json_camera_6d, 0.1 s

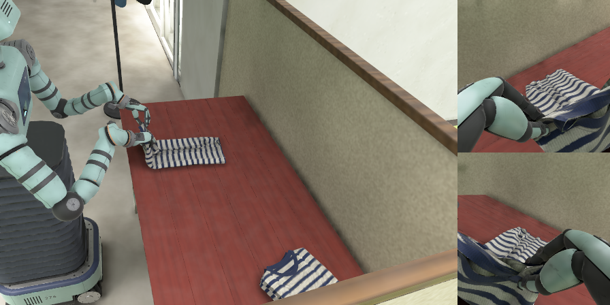R -329 -34 1399, 0 37 93, 95 -30 12, 2, tips 12 28 106, 19 42 105, 4 42 106. L -364 -119 1497, 24 91 33, -95 29 -12, 0, tips 12 -29 106, 16 -42 105, 4 -41 107. Base. Camera 1818, 11 -76 -64
{"right": {"position": [-0.329, -0.034, 1.399], "rotation": [-0.318, -0.880, 0.354, 0.948, -0.296, 0.116], "gripper": 0.002, "thumb": [0.012, 0.028, 0.106], "index": [0.019, 0.042, 0.105], "middle": [0.004, 0.042, 0.106]}, "left": {"position": [-0.364, -0.119, 1.497], "rotation": [0.204, 0.280, -0.938, -0.948, 0.294, -0.118], "gripper": 0.000, "thumb": [0.012, -0.029, 0.106], "index": [0.016, -0.042, 0.105], "middle": [0.004, -0.041, 0.107]}, "base": [0.000, 0.000, 0.000]}

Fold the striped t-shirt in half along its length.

{"right": {"position": [-0.328, -0.039, 1.394], "rotation": [-0.318, -0.880, 0.354, 0.948, -0.296, 0.116], "gripper": 0.000, "thumb": [0.014, 0.045, 0.101], "index": [0.017, 0.031, 0.102], "middle": [0.004, 0.037, 0.104]}, "left": {"position": [-0.363, -0.125, 1.492], "rotation": [0.204, 0.279, -0.938, -0.948, 0.294, -0.118], "gripper": 0.000, "thumb": [0.014, -0.045, 0.101], "index": [0.016, -0.033, 0.102], "middle": [0.004, -0.034, 0.103]}, "base": [0.000, 0.000, 0.000]}
